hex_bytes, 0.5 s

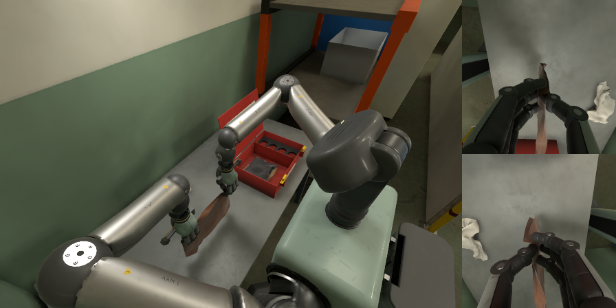R -25 781 593, 0 100 1, 82 0 -57, 1, tips 0 -10 145, 23 -2 143, 0 8 148, -23 -1 146. L -170 781 378, 0 100 0, -81 -1 59, 0, tips 0 10 144, 23 3 143, 0 -8 148, -23 2 145. Base. Camera 1016, -1 69 73, 100 1 0

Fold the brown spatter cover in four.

8017FB802800800800FFF8008008008008008008008008008008008007FF804802800800800FF5800800800800800800800800800800800800800800800
